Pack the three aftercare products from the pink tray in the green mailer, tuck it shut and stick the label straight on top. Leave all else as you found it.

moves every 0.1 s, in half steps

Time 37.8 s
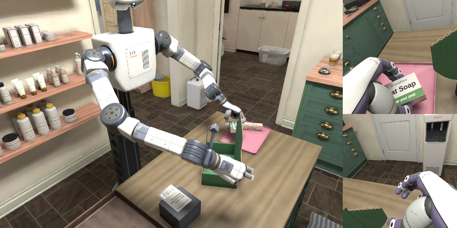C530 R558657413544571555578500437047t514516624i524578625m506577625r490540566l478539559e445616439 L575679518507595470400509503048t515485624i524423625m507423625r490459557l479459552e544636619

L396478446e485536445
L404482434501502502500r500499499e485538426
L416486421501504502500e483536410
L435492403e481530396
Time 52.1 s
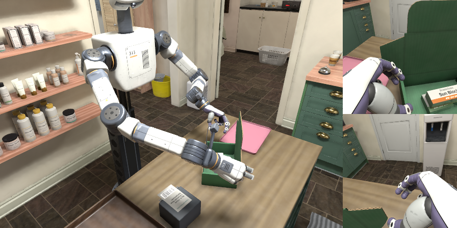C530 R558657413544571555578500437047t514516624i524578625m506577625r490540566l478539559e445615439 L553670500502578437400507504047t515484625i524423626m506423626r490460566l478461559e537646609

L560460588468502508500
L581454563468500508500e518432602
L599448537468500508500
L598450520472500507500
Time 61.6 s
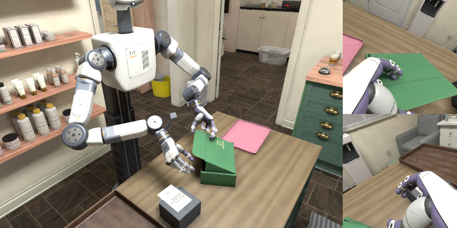C530 R513666434574567491492496400050t515514624i523579625m506579625r490540565l478540558e399639446 L530668486472561425404480520075t515498624i524408625m506408625r490460566l479461560e540644606

R502440568500472547500r500500501l500500501e550468469 L467570504498500460500e453542500
R522446583500472547500e584482482 L474566503500500469500e459534501
R530452589499474545500e607488491 L481548503502500483500m499502501
R534452591497474544500e619486499 L494500499506500516500
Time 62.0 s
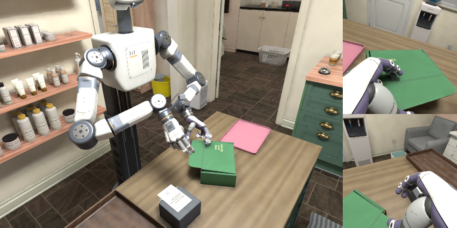C530 R514655450550587502511496401050t515514624i523579625m506579625r490540566l478540559e413634441 L525680486486565425402502520076t515498624i524408625m506407625r490460566l479461560e533650606

R533458590498476541500l501499501e621484508 L512452498511500548500m499503501
R531468581500482531500 L543416495514502564500
R526482572501488520500 L564410496513502565500m500501500
R523490565501494510500 L594436497506500555500
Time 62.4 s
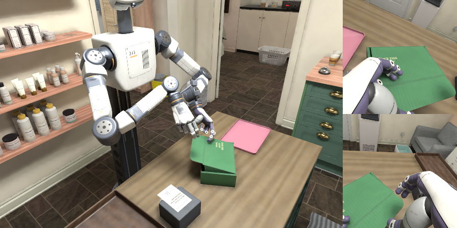C530 R519649467529596507525499403050t515514624i523579625m506579625r490540566l479539560e434632444 L531668486462561431409464519074t515498624i524408625m505410626r490460566l479461560e544640605

R520498561 L618480501501498541500m501499499
R520500561501500502500 L629522505497496531500m501498499e526460522
R522502560e547502528 L621548508492494525500e514478517
R522502560e550480513 L604560507494494521500
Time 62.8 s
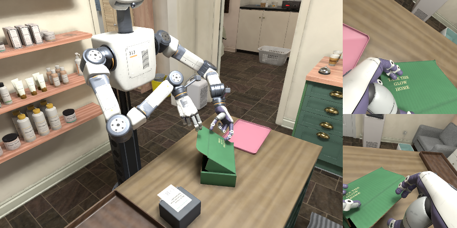C530 R523648480527596507526500403050t515514624i523579625m506579625r490540566l479539560e445633451 L554669486450549429420443518075t515498624i524408625m506408625r490460566l479461560e550632608

R519504557e552460501 L583558503498496520500
R519502557e554448499 L557550499501498517500
R518504556e555452506 L536544499503500513500
R512502539e538468508 L517530502
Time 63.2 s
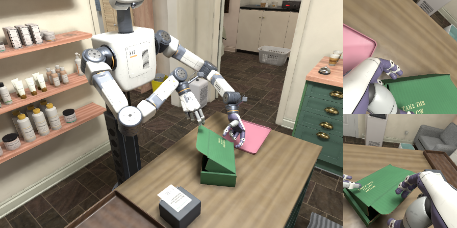C530 R527649491527596507526500403050t515514624i523579625m506579625r490540566l479539560e456624451 L568679487445542428427434517075t515498624i524408625m506408625r490460566l479461560e550632605

hold
L501502502500498500500
R499500498
hold
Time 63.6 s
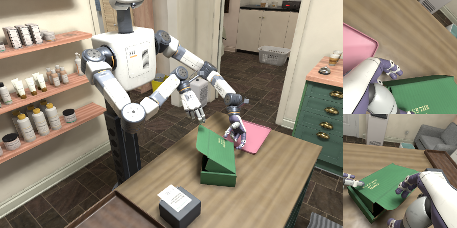C530 R528649494527596507526500403050t515514624i523579625m506579625r490540566l479539560e458623452 L568680487445542428428433516075t515498624i524408625m506408625r490460566l479461560e550633604

hold
hold
R503500503
hold
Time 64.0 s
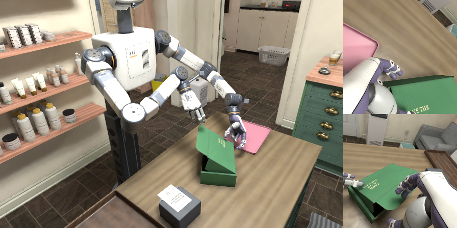C530 R528649494527596508526500403050t515514624i523579625m506579625r490540566l479539560e458623452 L569681487445542428428433516075t515498624i524408625m506408625r490460566l479461560e550633604

hold
hold
R486520502498500501500e495488488 L497500500
R469542503e487492485 L493500501500502500500
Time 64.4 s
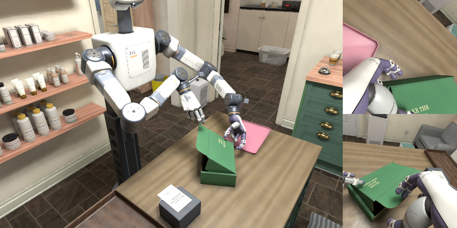C530 R526652494526596507526500403050t515514624i523579625m506579625r490540566l479539560e458622452 L568680487445542428428433516075t515498624i524408625m506408625r490460566l479461560e550633604

R463550502499500498500e476508486 L490502501
R469548503502500493500e467524491 L490502501
R469554503504500483500e451532488 L492502499500502500500
R466566503506500476500e436540486 L493502501
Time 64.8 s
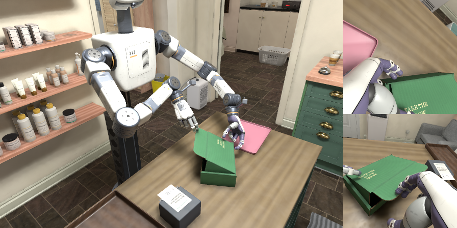C530 R520663495534594508526499403050t515514624i523579625m506579625r490540566l479539560e451626449 L566681487444542428428433517075t515498624i524408625m506408625r490460566l479461560e550633605

R466574503508500470500i500501500e420550488
R469578500510500463500
R473582499511500460500
R480580498512500461500
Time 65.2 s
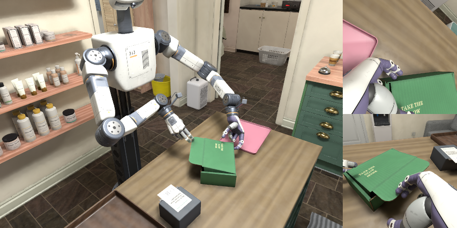C530 R515678495556581514526499403050t515514624i524580625m506579625r490540566l479539560e434635447 L566681487444542429428433517075t515498624i524408625m506408625r490460566l479461560e550633605

R489576499512500461500
R497568497510500463500e427544522
R507556496509500467500e436546530
R513544494507500471500e449540532
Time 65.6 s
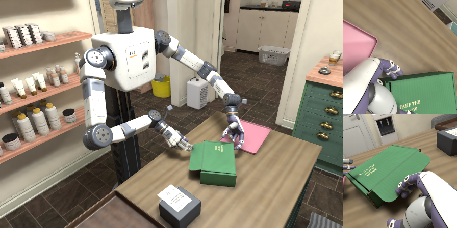C530 R515690495575564520526499403050t515514624i524579625m506579625r490540566l479539560e419644451 L566681487444542429428433517076t515498624i524408625m507408625r490460566l479461560e550633605

R519530495508500475500e462534532
R522516495508500478500i500500501e467528530 L502502499
R523498494508500478500i500501501e472526529
R525484492506500476500e475522526 Lm499503501
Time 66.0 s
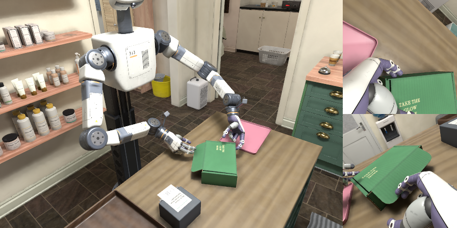C530 R519691494584550523526500403048t515514624i524578626m505577625r490540566l479539560e411650457 L567681487445542428427434517078t515498624i524408625m508404625r490460566l479461560e550633605

R529472491507500474500e478520526 Lm498505501
R532468492508500472500i500503500m501504501e485520528 Lm497508501
R538466492506500476500m502506502e493520529 Lm496511501
R542466491503500482500m502507502e500520528 Lm496513501
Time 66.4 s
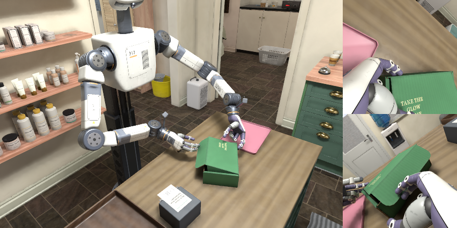C530 R524685493591535524526500403049t515514624i524579626m505577625r490540566l479539560e407654462 L567680487445543428426434517079t515498624i524408625m508401625r490460566l479461560e550633605

R545468491503500487500e507518528 Lm496514501
R543472493501498492500m503505501e510516525 Lm497514500
R538474492504492492500e504510517 L489504499499498498500m498512500
R528478490502486490500i499500500m502502500e495504509 L487504500495496494500
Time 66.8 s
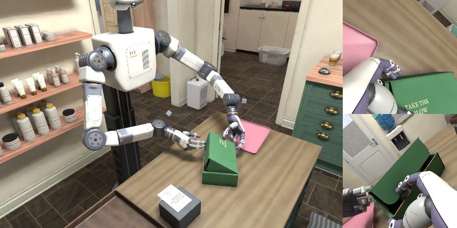C530 R531680492592528528529500404052t515514624i524580626m508582626r490540566l479539560e407657467 L567681487446543427425435517075t515498624i524408625m505408625r490460566l479461560e550633605

R516486492502488493500m500501500e491504508 L486506502487494485500m499509500
R506494495e492506512 L481508503484492477500
R502494499i500501500m499498500e492508515 L478512502483492473500
R497494500m499497499e489506515 L481512503483494473500t496499500
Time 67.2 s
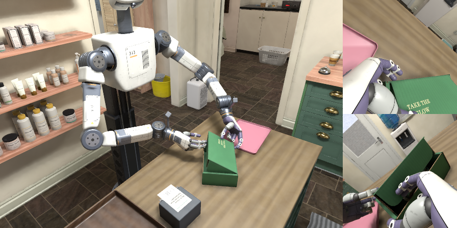C530 R530680492591527531533500405050t515514624i522578625m507582626r490540566l479539560e404658469 L565682488457542420415450519075t520499624i524408625m504412626r490460566l479461560e546637610

R493494501i501502500e486506514 L483514501485496473500t494499500m501504499
R487494500i502503500e480506514 L483514501487496472500t492498500
R475490498e466504515 L483516501488498471500t490499500m501502499
R461486494i502504500e452502517 L486516502488498471500t490498500m501501500
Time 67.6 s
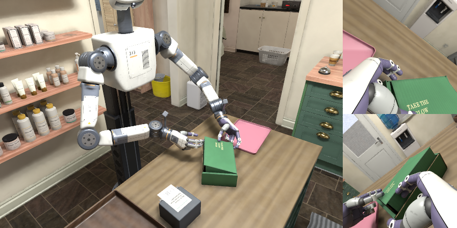C530 R526678492591527531533500405050t515514624i524580625m507580625r490540566l479539560e399659472 L563684488467542416407469521073t516499624i524408625m505414625r490460566l479461560e538644613

R451480488e440496516 L491516502490498472500t491498500m501499500
R452478486i500499500e442494512 L493518501491498474500m501498500
R471484490e464494507 L496518501m501498500
R489494496 L498518501499500493500m500496500
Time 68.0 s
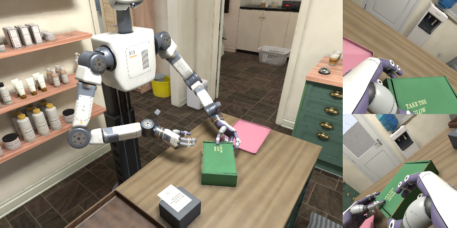C530 R518675490591526531533500405050t515514624i524580625m507580625r490540566l479539560e389658474 L562686488473542413404483521072t514497625i524408625m507412625r490460566l479461560e529652614

L501512502500500497500t496501500
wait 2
L497508500t493500499
hold
R502500499
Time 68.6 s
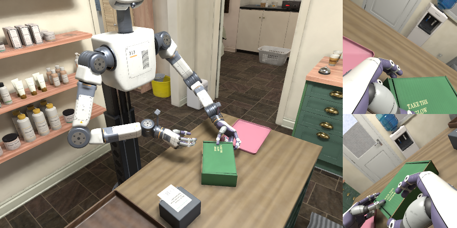C530 R518675490591526531533500405050t515514624i524579625m507580625r490540566l479539560e388658475 L562687488473542413404483521075t516498625i524408625m506409625r490460566l479461560e528652614

Lt492500499
R502500496
hold
hold
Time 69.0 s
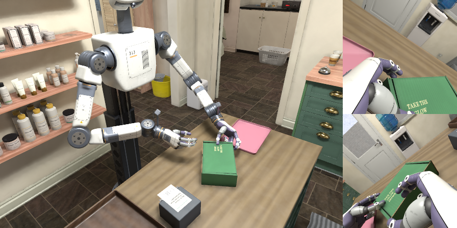C530 R518675490591526531532500405050t515514624i524579625m507580625r490540566l479539560e389658474 L562687488473542413404483521075t516498624i524408625m506409625r490460566l479461560e528652614

hold
R479504463481504508500t500505500i500495500m499495500e476494499 L500504500t491500499
R458508428460508518500 L503498500
R446508410450508521500i500495500m500495500 L504494499
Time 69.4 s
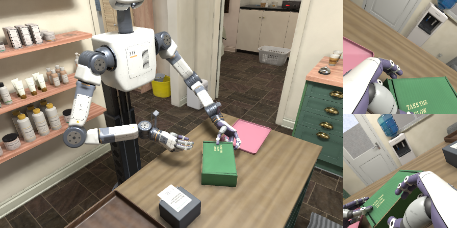C530 R513676480590538522530485406042t515518624i524575625m506575625r490540566l479539560e384656473 L563686488473542413404483521076t513499624i524408625m506409625r490460566l479461560e529652614

R446506410448508522500t500504500i500495500m500495500 L504490499
R448510413448510522500t500504500e465460459 L506486501
R450510414448510522500t500501500i499500500m500499500e469460463 L506482501t498499500
R450510414450508521500t501507499i499497500m500497500r500500499l500500499e470460467 L504480499t504499501
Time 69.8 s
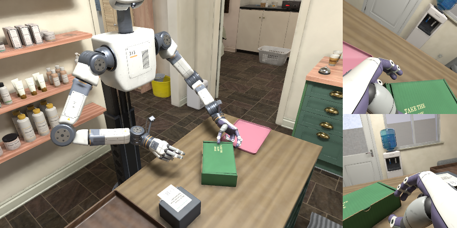C530 R502679461583556500529457415036t515521624i524572625m506572625r490540566l479539560e377648465 L564683488474542413404483521075t508498623i524408625m506409625r490460566l479461560e530651614

R448510413450508521500t500502500i500499500m500499500r499500500l500501500e471462472 L502480499t507500501
R447512411448510522500t501508498i500495499m500496499r500500498l500500498e475466474 L500478500
R448514413448510522500t500498500i500501500m500501500r500500501l500500501e479468478 L502478499
R450514414448510522500i500501500e482470481 L503478497503498500500
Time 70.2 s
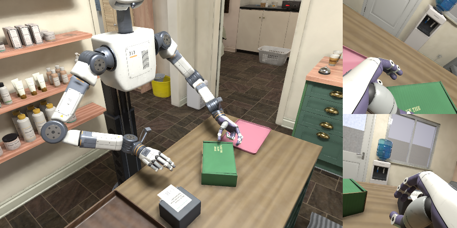C530 R491681442573563473533434433029t516526623i524570625m506570625r490540565l479539559e372641459 L564679488474543413404484521075t514498624i524408625m506409625r490460566l479461560e532649615

R450514414448510522500m500502501r500500501l500500501e483474483 L502476496506498498500t501500500
R448514413450508521500e487478485 L498478491510498497500
R452514418451508520500e490482488 L495482488513496497500
R469508448469506513500 L497488490509498498500
